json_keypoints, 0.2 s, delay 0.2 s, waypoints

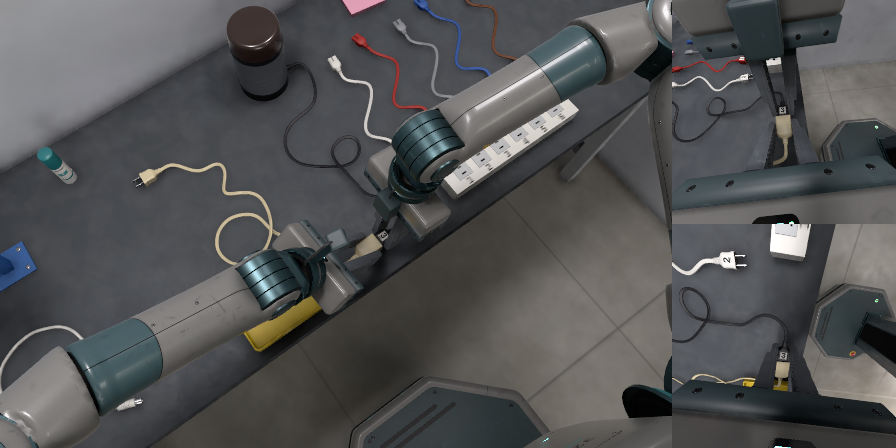R 494 -94 52, -1 16 -99, -100 0 1, 21. L 493 -50 55, 4 -65 -76, -100 -6 0, 28. Camera 292 141 944, 28 -19 -94, -58 -82 -1
{"right": {"points": [494.7, -113.3, 170.6, 514.1, -94.0, 52.0, 473.4, -93.9, 52.4]}, "left": {"points": [487.9, 28.0, 146.1, 469.1, -51.6, 55.0, 516.7, -48.7, 55.2]}}

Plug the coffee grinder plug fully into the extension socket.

{"right": {"points": [498.0, -111.0, 171.5, 506.6, -89.5, 53.3, 485.6, -90.7, 53.5]}, "left": {"points": [488.0, 25.2, 145.5, 483.4, -54.2, 55.0, 503.6, -52.9, 55.1]}}
